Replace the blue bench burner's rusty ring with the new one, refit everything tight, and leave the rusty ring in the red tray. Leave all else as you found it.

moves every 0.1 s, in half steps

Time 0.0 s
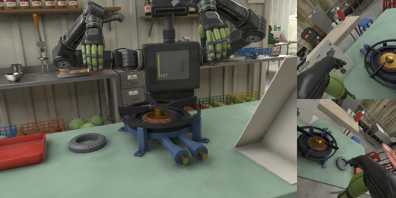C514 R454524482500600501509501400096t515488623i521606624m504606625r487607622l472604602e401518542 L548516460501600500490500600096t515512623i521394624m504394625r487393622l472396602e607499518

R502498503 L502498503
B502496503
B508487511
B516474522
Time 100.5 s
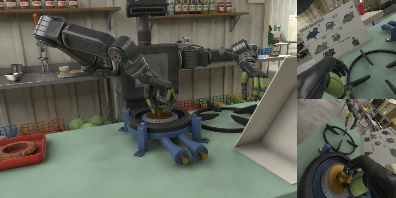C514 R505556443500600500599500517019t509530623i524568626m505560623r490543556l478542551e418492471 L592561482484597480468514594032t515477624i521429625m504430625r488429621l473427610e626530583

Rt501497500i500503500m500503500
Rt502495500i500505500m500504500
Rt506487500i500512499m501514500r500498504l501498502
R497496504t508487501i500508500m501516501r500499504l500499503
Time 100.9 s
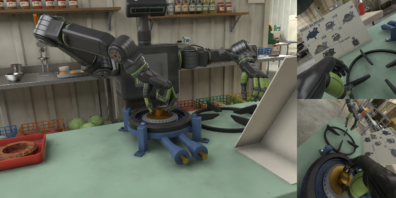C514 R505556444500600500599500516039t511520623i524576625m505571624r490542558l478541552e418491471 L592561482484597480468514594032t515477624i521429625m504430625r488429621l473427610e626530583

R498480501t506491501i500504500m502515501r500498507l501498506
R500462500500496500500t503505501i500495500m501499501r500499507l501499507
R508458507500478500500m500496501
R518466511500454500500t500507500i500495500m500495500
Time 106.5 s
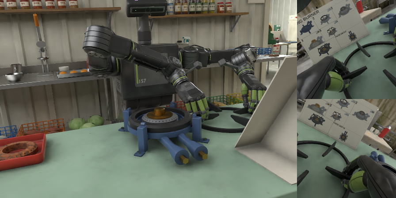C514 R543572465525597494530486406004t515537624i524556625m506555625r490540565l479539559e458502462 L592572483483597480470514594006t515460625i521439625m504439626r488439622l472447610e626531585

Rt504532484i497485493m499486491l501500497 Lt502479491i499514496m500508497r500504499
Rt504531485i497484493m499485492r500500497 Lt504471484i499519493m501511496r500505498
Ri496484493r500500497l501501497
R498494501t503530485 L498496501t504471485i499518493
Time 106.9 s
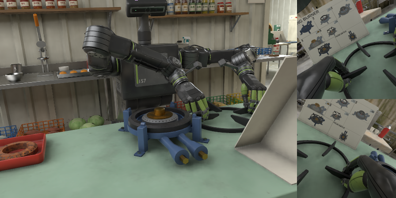C514 R543572465525597494530486406002t516538624i524556625m510555625r490540561l479540555e458502462 L592572483483597480470514594002t515458624i521441625m505441625r487441621l472445610e626531585

R499486503r500500497l500500498 L498486501
R498476501l500500498 L498476501500500500500
R498468501r500501497l500500498 L497466499
R497468502 L496466500
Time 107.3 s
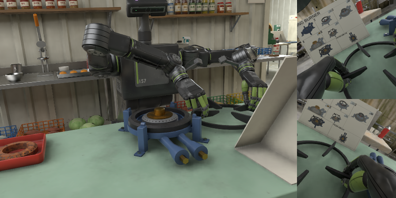C514 R543568465525597494530486406002t515538624i523556625m509555625r490541558l479540553e458500463 L592568483483597480470514594002t515458624i520441626m505441625r487441621l472445610e626531585

R497474502r500501498l500501498 L497474502
hold
R498492501
Rt504530485m496485491r499501499l500501499
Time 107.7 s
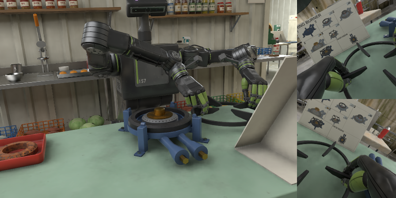C514 R543567465525597494530486406002t515538624i523556625m509555625r490541557l478541551e457499463 L592567483483597480470514594002t515458624i520441626m505441625r487441621l472445610e626531585

R497492502 L498490501
R496478500 L496478500
R493460499 L495460498
R491436496 L492436498
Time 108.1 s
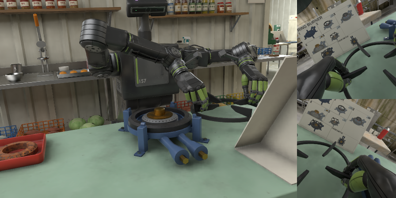C514 R542562465525597494530486406002t515538624i523556625m508555625r490542556l478542551e455497464 L591562483483597480470514594002t515458624i520441626m505441626r487441621l472445610e626530584

R486416496499500498500 L487416498
R476408490 L477408492
R461416483497500499500 L462414485e503478441
R431444468 L433442471499498498500e503478416
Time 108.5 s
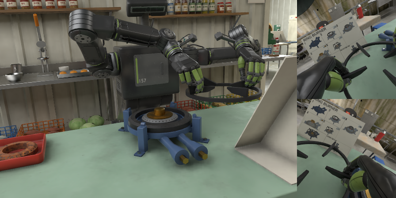C514 R536544462525596493530485406002t515538624i523556625m508555625r490542556l478542551e446489467 L585544480483597480470514594002t515458624i520441626m505441625r487441621l472445610e627527574

R405472457 L406472459e498478394
R388490448 L390490452500500500500
R386492447i498485494m497484491r500501500e375528518 L386490449
R386494449e378534527 L386494452
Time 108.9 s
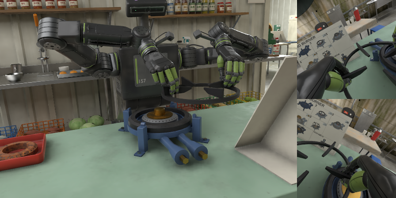C514 R513543451526596493530486406002t515538624i524556625m504555625r490542556l478542551e420494468 L562543469484597480470514594002t515458624i520441626m505441625r487441621l472445610e624523548

R387494451e383542536 L388494453498498501500
R388494448i497486494m503487493e387548543 L388494453
R391496449498500501500e400550547 L389496454
R408500458e421548542 L405500462
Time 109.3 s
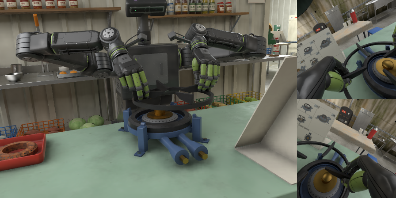C514 R489543440525596493531485406002t515538624i524555625m503555625r490543556l478542551e396504477 L538543458485597480469515594002t515458624i520441626m505441625r487441621l472445610e610519522

R430510470e443540534 L429510471501500502500
R458516482e466530521 L459518484
R481518495e484516512 L481520495t503471485m500509495r501502500
R496510500e493506504 L496512500
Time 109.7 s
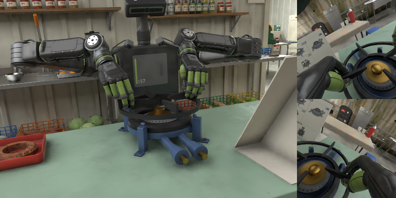C514 R481548436525597494531486406002t516538624i524555625m503555625r490543556l478542551e387511483 L529548454484597480469514594002t515458624i520441626m504442625r488441621l472445610e601519513

Rt503530485m502486492e498502501
hold
hold
Rm496485492
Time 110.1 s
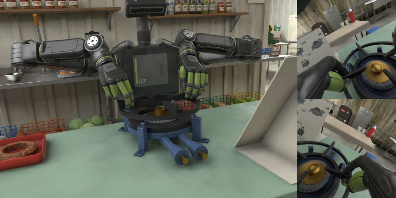C514 R481548436525597493531486406002t516538624i524555625m509555625r490543556l478542551e387511483 L529548454484597480469514594002t515458624i520441626m504442625r488441621l472445610e601520512

hold
R503494505
R505494504t503530485m505487493 L503494505
hold
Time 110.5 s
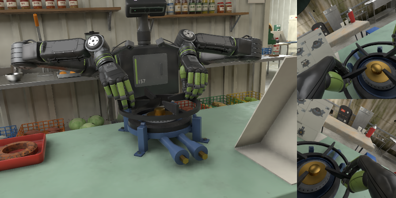C514 R481548436525597493531486406002t515538624i524555625m504556625r490543556l478542551e387511483 L529548454484597480469514594002t515458624i520441626m504442625r488442622l472445610e601520512

L503494505498500501500
Ri496485493m499485492 L502494503
hold
R501496506 L501496502
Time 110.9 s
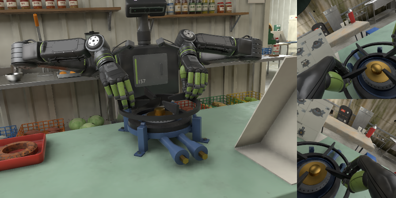C514 R481548436525597493531485406002t513538624i522555625m501555625r490543556l478542551e388511483 L529548454484597480469515594002t515458624i520441626m504442625r488442621l472445610e602520513

R498502508497502499500 L503504501498502501500
R498510508497506499500 L503512501497506499500
R499514507 L504514503497504499500
R500514504 L502514503t502472486i500518492m500509496r500503499
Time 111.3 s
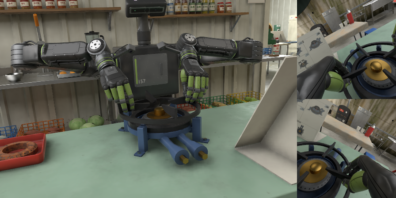C514 R481552437526596492529484405002t513538624i522555625m501555625r490543556l478542551e387512483 L530552454484596479472516595002t515458624i521441626m504442625r488441622l472445610e603522513

R499512503 L502514503
R499510503 L500510504
L500506504
Rt503530486i498484493
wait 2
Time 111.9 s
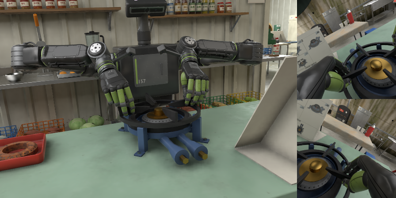C514 R481554437526596491528484405002t513538624i523555625m501555625r490543556l478542551e387513482 L530554454484596479471516594002t516458624i523441625m504442625r488442621l472445610e603523513

R500500504t501520492i498489496m504489494 L500502504t501481492i498512496m500506498r500501500
Rt500505498i499497499m501498499 Lt500495498i499503499m500501499
Rt500499500i500502500m499501500 Lt500502500i500499500m500499500r500498500l500498500
Rt500496500i500503500m498503500 L499504503t500504500i501497500m500497500r500496500l500496500
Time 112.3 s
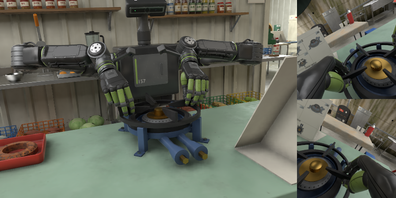C514 R481554437526596491528484405006t513537624i523558626m501557625r490543556l478542551e387513482 L530554454484596479472516594006t516460624i523439626m504440625r488441621l472444610e603524513

Rt500493500i500506500m498506500r500500501l500500501 Lt500509500i501494500m500494500r500493500l500492500
Rt501485500i500513500m501515500r500499502l500498504 Lt500517500i500487499m500487499r500485500l500487500
Rt501488501m503514500r500498506l500499503 Lt499514501i498490500m500491500r500484501
R501496502t501493501i501507500m505507500r500499504l501498505 L501496502i498496500m500496500l501492500
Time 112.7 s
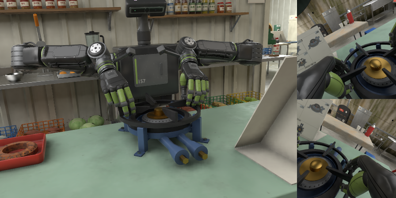C514 R481554437526596492528484405032t514524624i523570626m502572625r490541560l478540554e387513482 L530554454484596479472516595032t515475624i522428626m503429625r488426621l472431610e603524513

R501478502t501499500l500500503 L501478502r500492500l500495499
R499454503m503498500r500500502l500500503 L503456505r500501500
R490434510l500500502 L505436518r500505500
R476422523t500495500i500505500m501505500r500500502e484482525 L510424534t500504499i500496499m500495500r500502500l500495500
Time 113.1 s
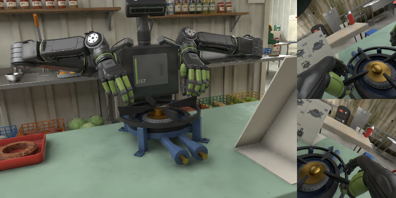C514 R479544438526596492528484405032t515524624i524570626m506570625r490541563l478540558e386511484 L530544456483596479471516595033t515477625i521429626m504430625r488426621l472427609e603519514

R456422536t500482500i500517500m500517500r500500502l501500501e470492540 L516422557t500516499i500484499m501484500r500488500l500484500
R440426548t500481500i500518500m500518500r500500502l501500501 L523426577t500518500i500482500m501484500r500486501l500483500
R434428553 L525430585m500487500r500488500
R435432552r500499501 L523434581
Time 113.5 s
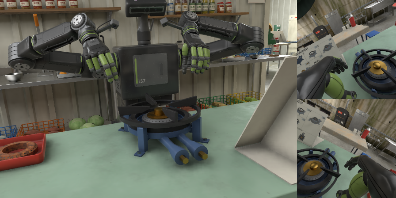C514 R466528448526596491528484405069t515505624i524589626m506589625r490541565l479540559e378512494 L534528472483596478471516594068t515495625i521411625m504412625r488412622l472409609e607510521

R447446541501500502500r500499501l500499501 L520446564
R466464529 L514462545m500499500
R483480514r500500501 L508480523
hold
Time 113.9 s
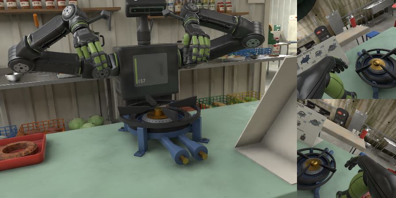C514 R459521454526596492529484405071t515504624i524589626m506589625r490540566l478539560e375515499 L537522480483596479471516594070t515496625i521411625m504411625r488411622l472409609e610505527

hold
hold
hold
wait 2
R502500499
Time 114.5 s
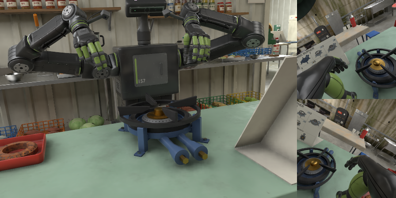C514 R459522454525596492529485405071t515504624i524589626m506589625r490540566l478539560e375515498 L537522480483596479472516595070t515496625i521411625m504411625r488411622l472409609e610505527

hold
hold
hold
hold
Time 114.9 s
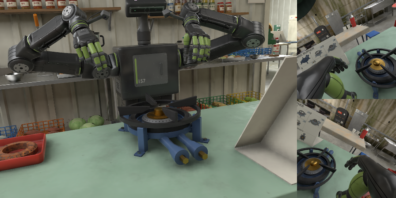C514 R459522453525596492529485405071t515504624i524589626m506589625r490540566l478539560e375515498 L537522480483596479472516595070t515496625i521411625m504411625r488411622l472409609e610505527

hold
hold
hold
hold
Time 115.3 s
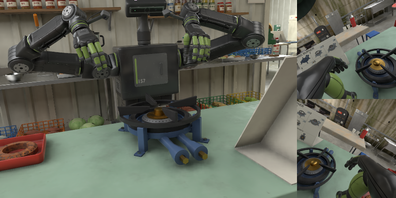C514 R459522453525596492529485405071t515504624i524589626m506589625r490540566l478539560e375515498 L537522480483596479472516595070t515496625i521411625m504411625r488411622l472409609e610505527

done
